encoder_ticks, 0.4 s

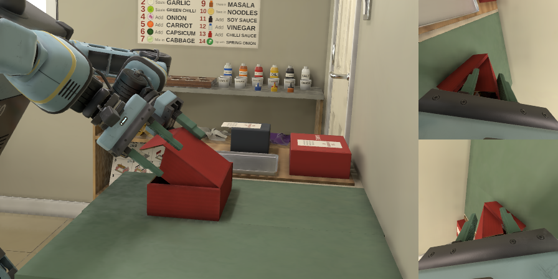R joints 143 49 -122 137 33 -64 -15, 519 -171 931, 77 16 -61, -49 -47 -74, 52. L joints 112 38 -94 131 20 -80 -28, 535 85 912, 83 -19 -53, 37 -53 77, 41. Torso joints 357. Base. Camera 735 -1217 1192, -13 97 -20, 99 14 4
3678,2606,665,3606,2427,1319,1878,52,3318,2482,977,3534,2278,1139,1725,41,357,0,0,2048

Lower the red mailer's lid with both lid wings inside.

3789,2511,790,3512,2912,1261,1900,48,3317,2483,976,3534,2277,1141,1725,41,357,0,0,2048
